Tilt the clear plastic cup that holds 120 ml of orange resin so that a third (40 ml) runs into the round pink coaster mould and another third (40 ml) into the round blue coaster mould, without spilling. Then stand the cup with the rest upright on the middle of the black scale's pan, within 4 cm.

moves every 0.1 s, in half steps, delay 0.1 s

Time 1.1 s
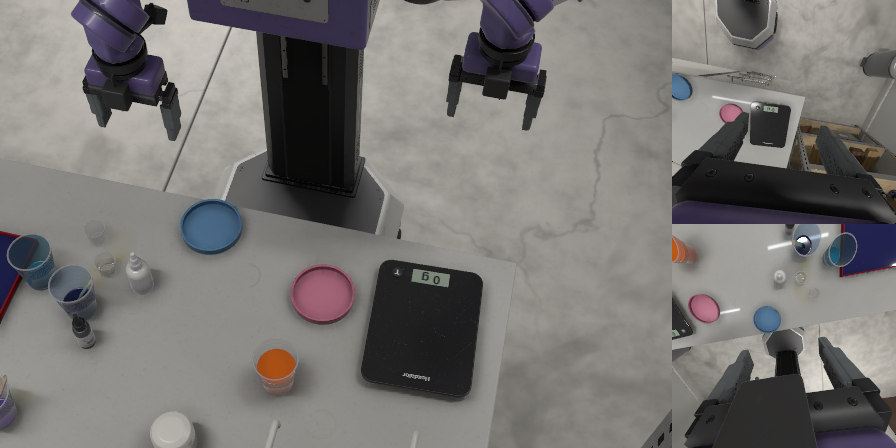C557 R432769462500600500403500523094e415718545 L556759460500600500597500477094e594744523

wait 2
L503502495497502497500
L506506486495506491500
L511512474491512484500
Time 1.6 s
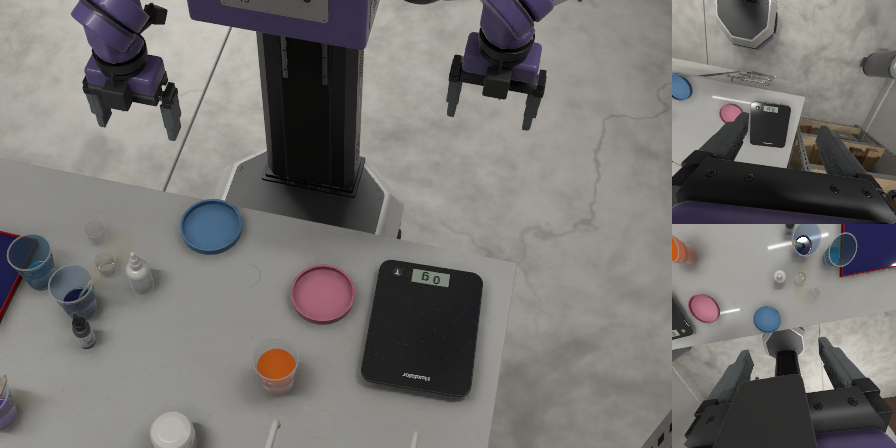C557 R432768462500600500403500523094e415718545 L556759460501600499597499476094e594744523

L516516460488518479500
L520518446482526472500
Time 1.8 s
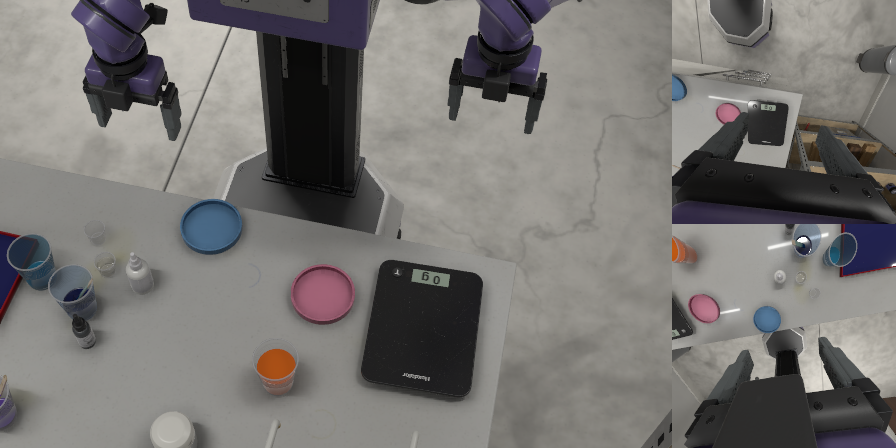C557 R432768462500600500403500523094e415718545 L557760457505600497596494473094e593744522

L522518433479532464500e487492489
L521518421475538457500e483488486
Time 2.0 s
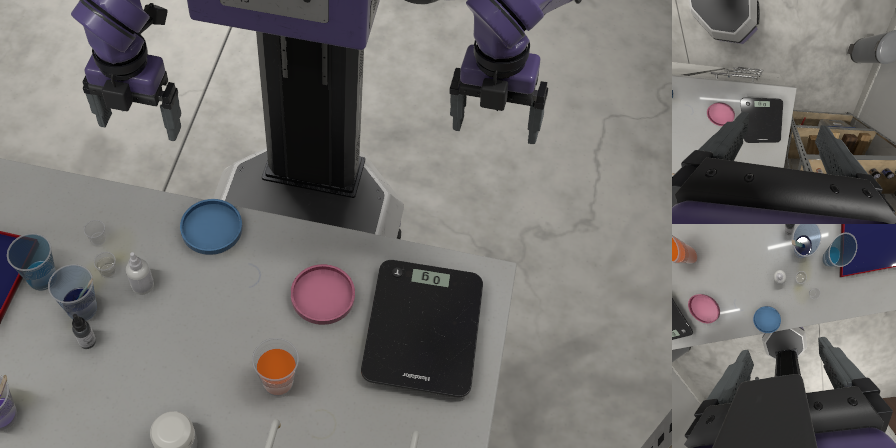C557 R432769462500600500403500523094e415718545 L558762454511599493594488468094e593744522

L520514409473546450500e481488485
L512510399471554444500e480492481
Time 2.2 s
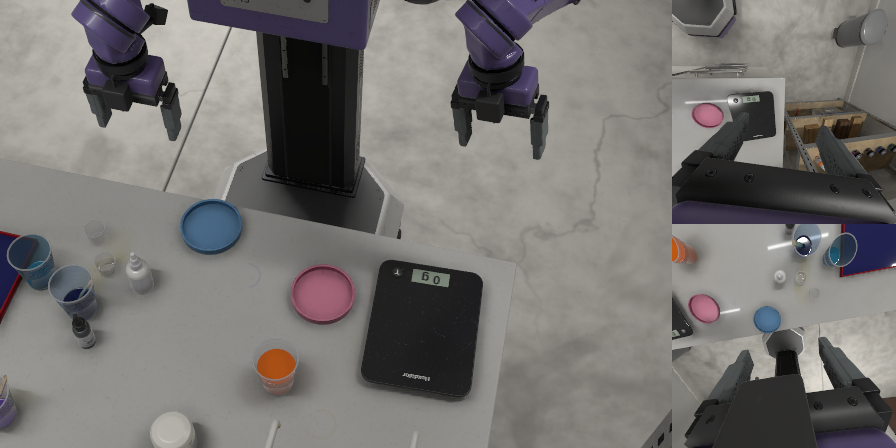C557 R432768462500600500403500523094e415718545 L561764446524596483586471458094e590742520

L503506389470562438500e477492478
L488500381470568434500e476494476
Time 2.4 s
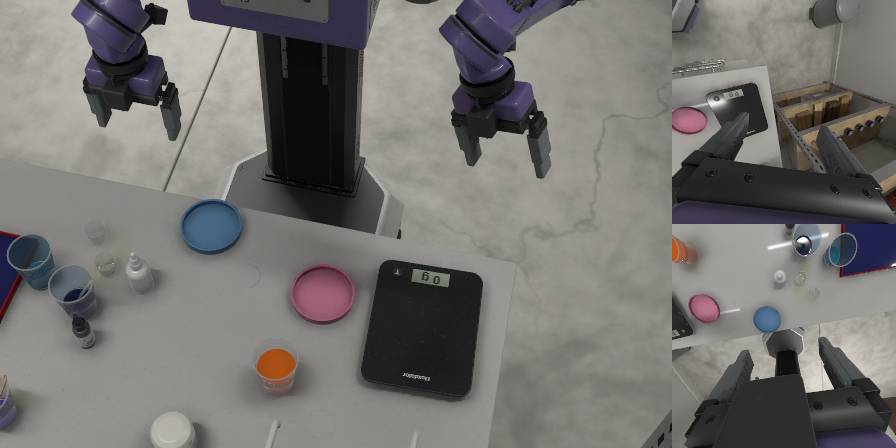C557 R432769462500600500403500523094e415718545 L562765438535589471572454448094e589742518

L470496373471576429500e474494474
L444494372473584427500e471494471
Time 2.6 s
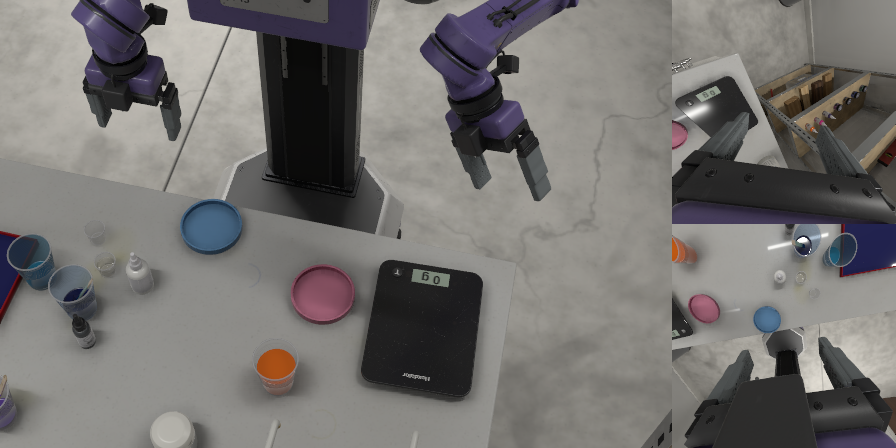C557 R432769462500600500403500523094e415718545 L562765430543581460557442442094e587741517

L418498374474592424500e469496472
L391504382477598421500e468498470
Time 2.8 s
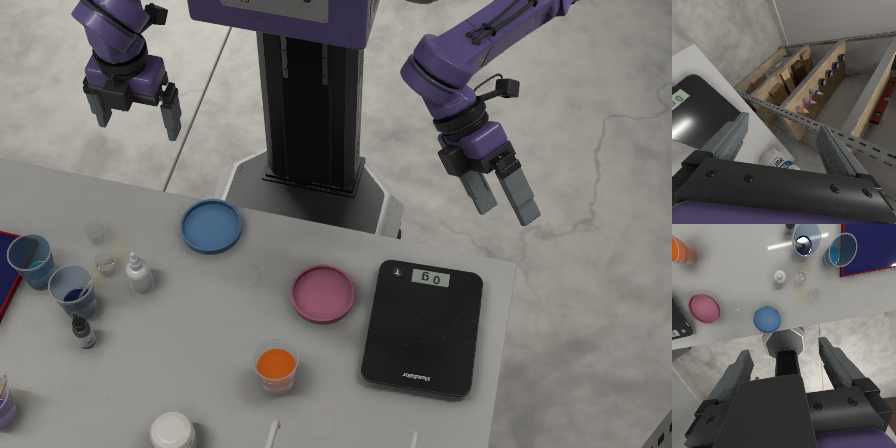C557 R432769462500600500403500523094e415718545 L557764417547565440521426436094e583740513

L369514392480602423500e468502470
L354524407482602424500e468504470
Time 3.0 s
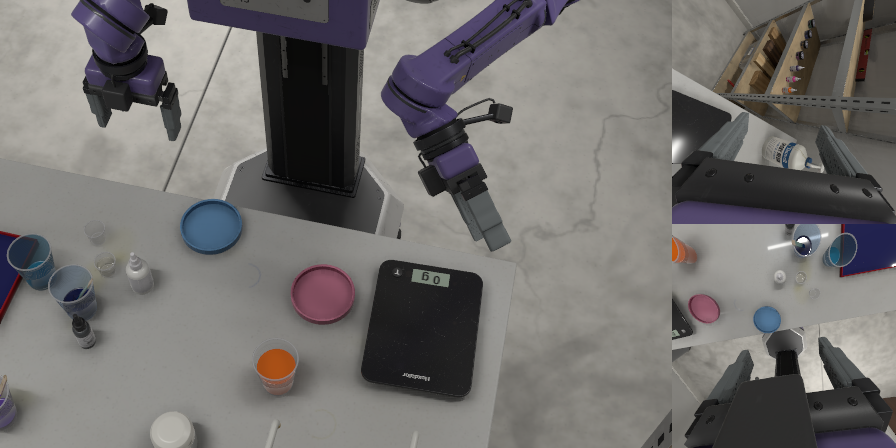C557 R432769462500600500403500523094e415718545 L548765407542551425486421440094e580740510

L348538421486602429500e471506471
L351552437489600432500e471506473
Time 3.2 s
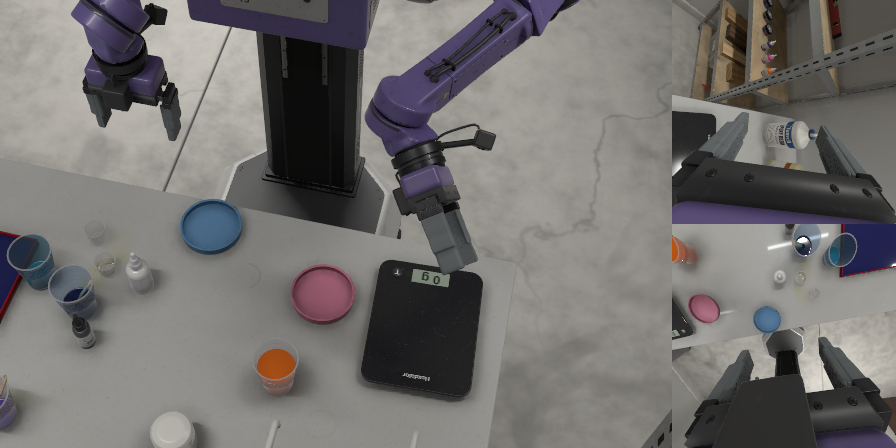C557 R432769462500600500403500523094e415718545 L536767399528539412454426452094e577740508

L363562450490596438500e472506475
L381570464492590442500e475508478
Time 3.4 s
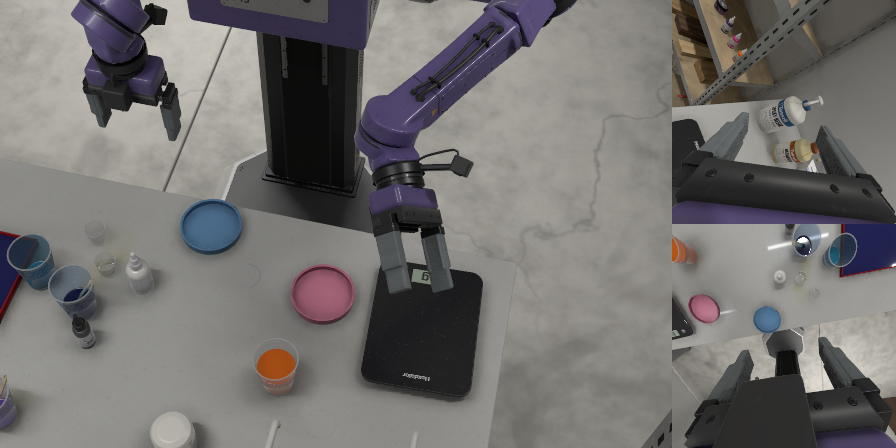C557 R432769462500600500403500523094e415718545 L524771393509533406429436470094e574741505

L399574473493586448500e477508479
L414574483494582452500e478508481
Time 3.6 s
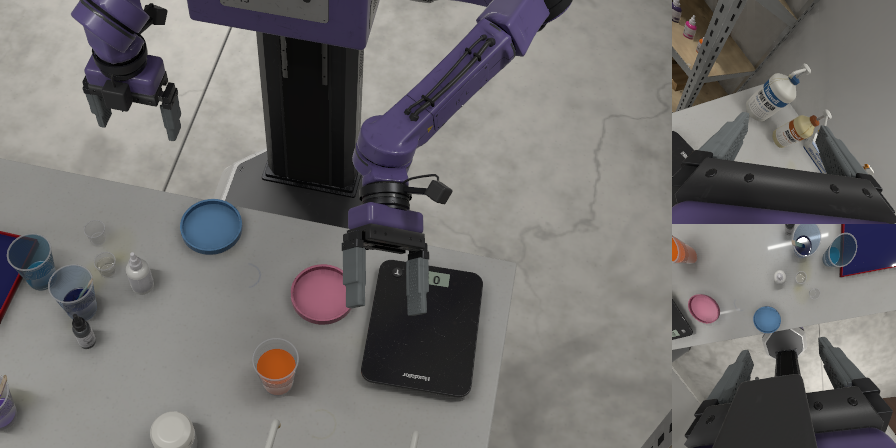C557 R432769462500600500403500523094e415718545 L514777390491531406414449491094e572741503

L429574493497578455500
L441574505497576459500
